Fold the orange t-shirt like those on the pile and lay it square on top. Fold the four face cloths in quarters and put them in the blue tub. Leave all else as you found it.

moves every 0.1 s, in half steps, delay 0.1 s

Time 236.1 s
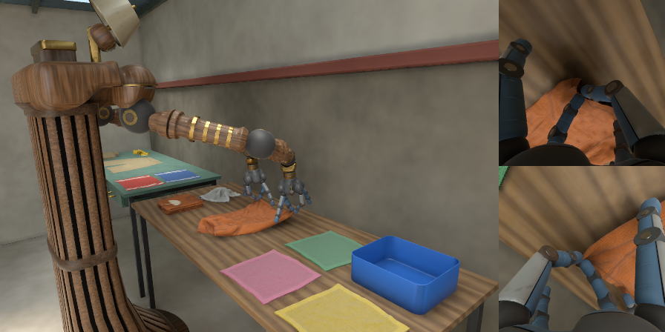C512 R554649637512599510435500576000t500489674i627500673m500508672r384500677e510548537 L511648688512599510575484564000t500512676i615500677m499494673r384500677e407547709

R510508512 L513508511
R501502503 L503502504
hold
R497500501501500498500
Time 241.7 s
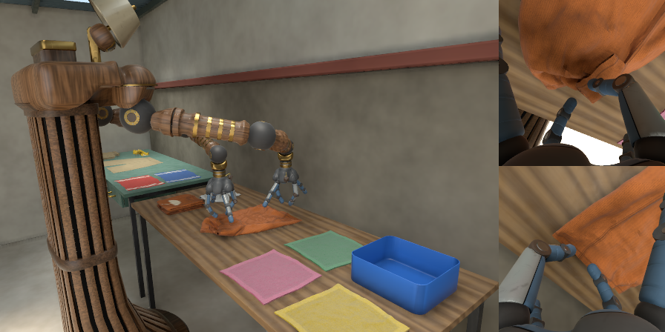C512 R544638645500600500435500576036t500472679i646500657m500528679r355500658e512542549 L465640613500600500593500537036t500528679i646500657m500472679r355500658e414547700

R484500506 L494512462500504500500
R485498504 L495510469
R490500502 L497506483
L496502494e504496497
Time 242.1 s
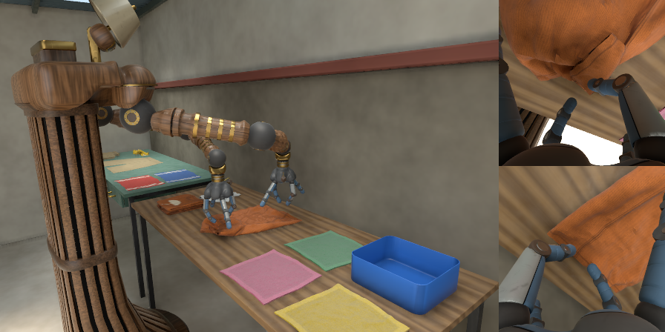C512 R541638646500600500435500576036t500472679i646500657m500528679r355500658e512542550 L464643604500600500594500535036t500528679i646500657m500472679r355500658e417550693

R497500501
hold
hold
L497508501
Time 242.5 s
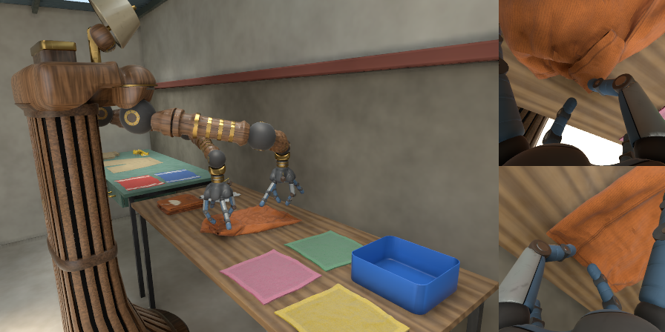C512 R541638646500600500435500576036t500472679i646500657m500528679r355500658e512542550 L464643603500600500594500535036t500528679i646500657m500472679r355500658e418549693

L498518499
L499526497
L499532497
L499534497
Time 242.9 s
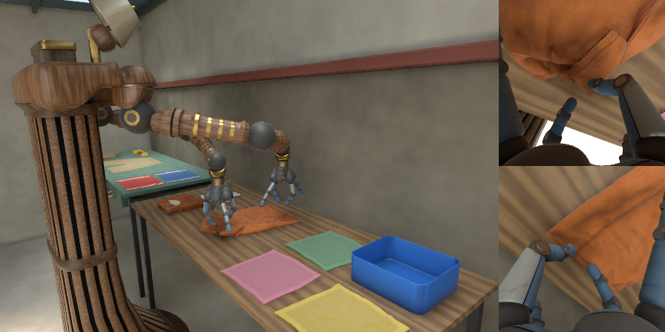C512 R541638646500600500435500576036t500472679i646500657m500528679r355500658e512542550 L464646603500600500594500535036t500528679i646500657m500472679r355500658e417551692

L499532497
L498526499
L498522499
L498512499
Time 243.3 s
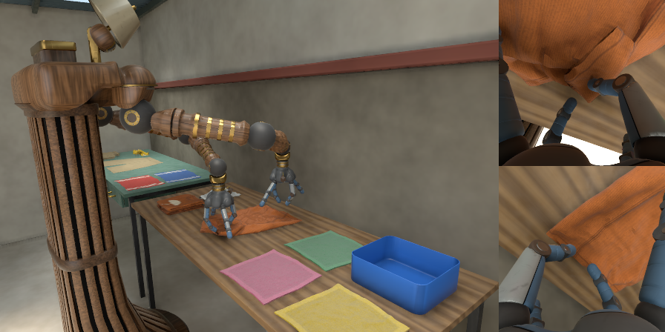C512 R541638646500600500435500576036t500472679i646500657m500528679r355500658e512542550 L465653602500600500594500535036t500528679i646500657m500472679r355500658e417555690

hold
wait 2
Lt500498499m500503499
L500500500t500493497i497500503m500510496r504500503
L502500501t500495500i501500500m500505500r499500500
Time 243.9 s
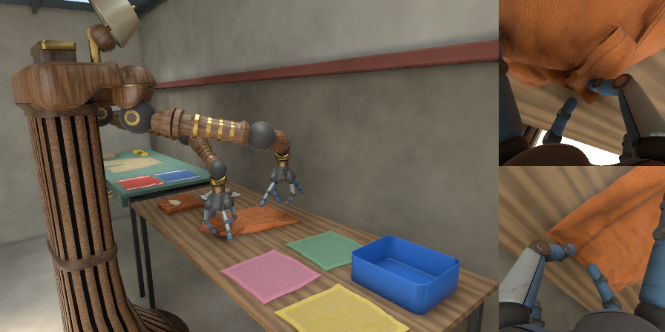C512 R541638646500600500435500576036t500472679i646500657m500528679r355500658e512542550 L465655602500600500594500535036t500528679i646500657m500472679r355500658e417556690

Lt500497499i498500502m500505498r501500501
L501500503t500502502i501500499m500498502r498500498
Lt500497501m500502501
L502502501t500498501
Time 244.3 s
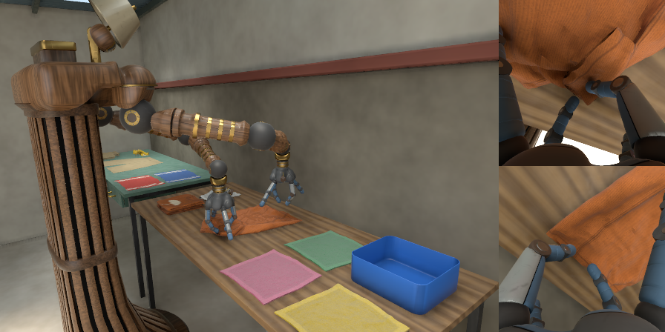C512 R541638646500600500435500576036t500472679i646500657m500528679r355500658e512542550 L465654602500600500594500535025t500523678i645500659m500479677r356500659e417556690

L502502501t500495500m500504500
Lt500495500m500505500
L499500502m500505500
L501500503t500495500m500504500
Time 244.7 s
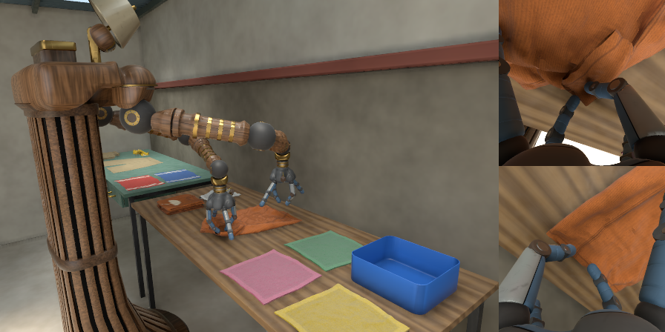C512 R541638646500600500435500576036t500472679i646500657m500528679r355500658e512542550 L466655603500600500594500535018t500519679i646500658m500481679r354500657e417556690

Lt500495500m500505500
Lt500495500m500505500
L498500499t500495500m500505500
Lt500495500m500506500
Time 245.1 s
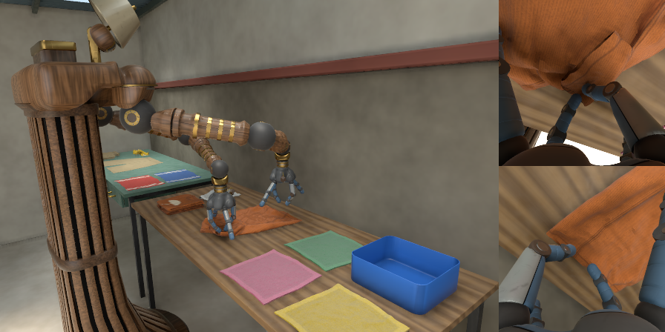C512 R541638646500600500435500576036t500472679i646500657m500528679r355500658e512542550 L467655603500600500594500535007t500513679i646500658m500486679r354500657e417556690

Lt500495500m500506500
Lt500495500m500506501
Lt500494501m500507501
Lt500493500m500509499
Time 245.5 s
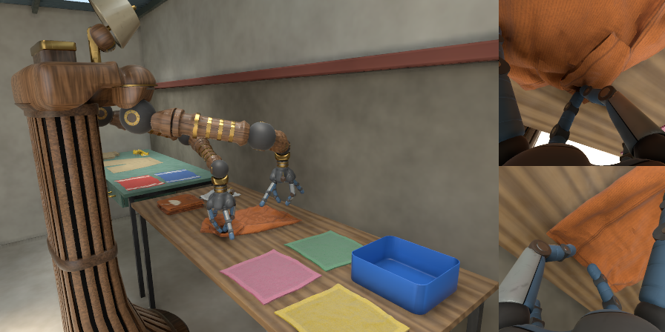C512 R541638646500600500435500576036t500472679i646500657m500528679r355500658e512542550 L467654603500600500594500535000t500508680i646500658m500491680r354500657e417556690

Lt500488493i496500503m500520491r502500502
Lt500480486i492500506m500532481r504500504
Lt500475482i492500506m500539475r507500506
Li492500506r508500506
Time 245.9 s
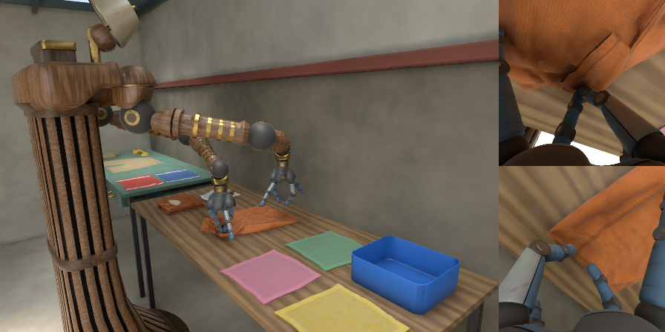C512 R541638646500600500435500576036t500472679i646500657m500528679r355500658e512542550 L467654603500600500594500535000t500508682i642500660m500494682r356500658e417556690

Li492500506r508500506
Li492500505r508500506
L497500501i492500505r508500505
L499490502i492500505r508500505e503488504
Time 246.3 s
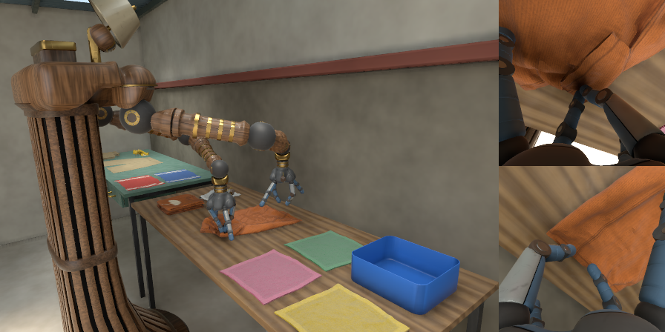C512 R541638646500600500435500576036t500472679i646500657m500528679r355500658e512542550 L467654603500600500594500535000t500508681i633500667m499496681r365500666e417556690

L498476504500498500500i493500504r508500505
L500464504500494500500i493500504r508500505
L499458506500492500500t500474483i493500504r508500504
L500454509500492500500i494500503r508500504
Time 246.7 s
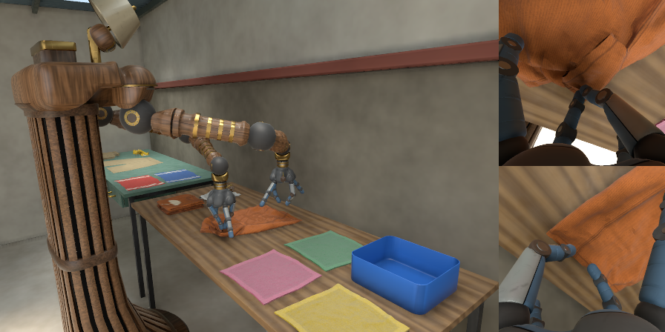C512 R541638646500600500435500576036t500472679i646500657m500528679r355500658e512542550 L467650603500600500593500537000t500508681i624500672m499496681r374500672e417553691

L502448510500492500500i494500503r507500504
L501444512500488500500t500498498i500500501m501501500r501500501e499470515
L500442509500486500500i512500494m501499498r488500494e499468515
L501442512500486500500i519500489r481500489e500468513
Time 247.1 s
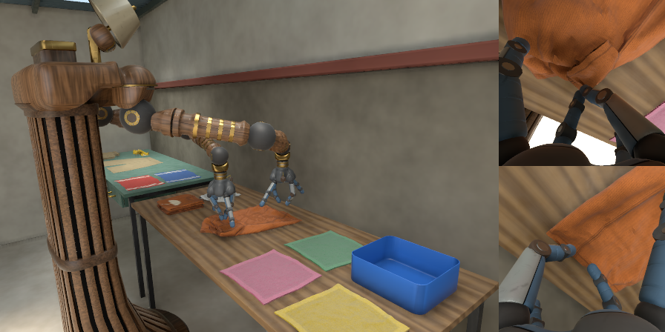C512 R541638646500600500435500576036t500472679i646500657m500528679r355500658e512542550 L468638605500600500590500543000t500509681i618500676m499496681r382500676e417548694

L501444512500486500500i519500487r480500487
L500444513500486500500t500495497i514500490m500504496r486500490
L500448513502486501500t500497498i508500494m500504497
L499452511500488500500i505500497m500505497r495500496
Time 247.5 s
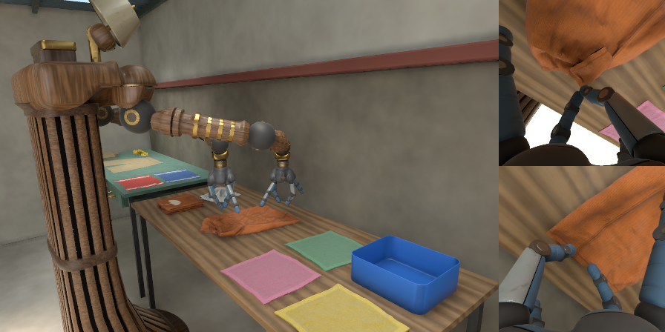C512 R541638646500600500435500576036t500472679i646500657m500528679r355500658e512542550 L468626608501600500585500553000t500507680i638500663m500491681r362500664e417541698

L499458511499488502500t500497499m500506497r498500498
L499464511499490502500i501500500r499500500e497480510
L498472508500494500500t500498499i499500501m500505497r501500501e499482506
L500484504i500500499m500504497r500500501e501486503
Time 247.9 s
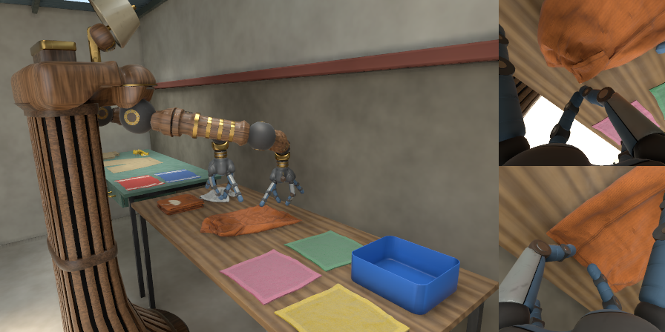C512 R541638646500600500435500576036t500472679i646500657m500528679r355500658e512542550 L469616610500600499580500560000t500507680i644500660m500491681r357500660e416537700

L497496501500498500500i501500499r499500500e501498498
Lm500505497e501502498
Lt500498498m500506496r499500499
Li502500498r501500501
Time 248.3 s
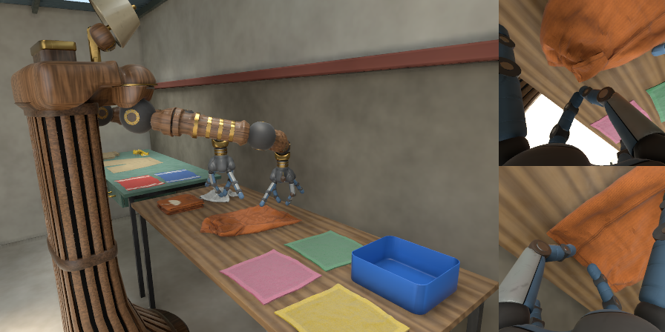C512 R541638646500600500435500576036t500472679i646500657m500528679r355500658e512542550 L469614611500600499579500562000t500507679i641500662m500490680r357500661e416535700

Lt500497498i501500499m500507496r503500503
L496504498r504500503
L495512493500504500500t500500499i504500496m500504498r501500501
L493522488501508498500t500503500i505500496m500500499r495500496
